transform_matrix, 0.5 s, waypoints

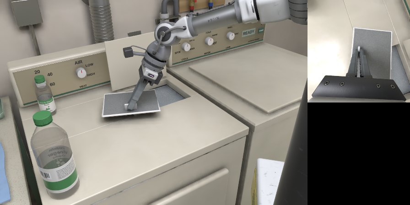R 359 520 53, -20 46 -87, 92 39 -1, 6. Camera -312 225 494, 81 27 -52, 29 -96 -5
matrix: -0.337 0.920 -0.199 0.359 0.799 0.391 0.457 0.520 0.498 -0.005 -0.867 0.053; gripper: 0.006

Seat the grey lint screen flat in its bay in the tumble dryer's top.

matrix: -0.570 0.753 -0.328 0.464 0.655 0.658 0.373 0.478 0.497 -0.003 -0.868 0.041; gripper: 0.000
